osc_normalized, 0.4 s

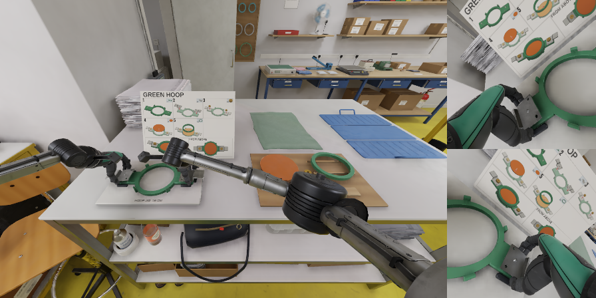R 507 128 37, -1 -5 -100, 100 -1 -1, 54, tips 15 13 124, 24 81 125, 7 82 125, -10 43 56, -22 41 51. L 508 395 38, -1 5 -100, -100 2 1, 53, tips 15 -13 124, 24 -81 126, 6 -81 125, -10 -43 56, -22 -41 51. Base. Head 0 38. Camera 88 0 496, 78 0 -62, 0 -100 0

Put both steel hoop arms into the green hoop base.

[-0.007, 0.001, -0.006, 0.001, 0.011, 0.001, -0.10, -0.006, -0.069, 0.005, 0.003, 0.035, 0.001, 0.000, 0.039, 0.006, 0.000, 0.000, 0.000, 0.000, 0.000, 0.000, -0.014, 0.001, -0.030, -0.001, 0.013, 0.000, -0.10, -0.002, 0.070, 0.007, 0.002, -0.023, 0.001, 0.001, -0.041, 0.007, 0.000, 0.000, 0.000, 0.000, 0.000, 0.000, 0.000, 0.000, 0.000, 0.000, 0.000]
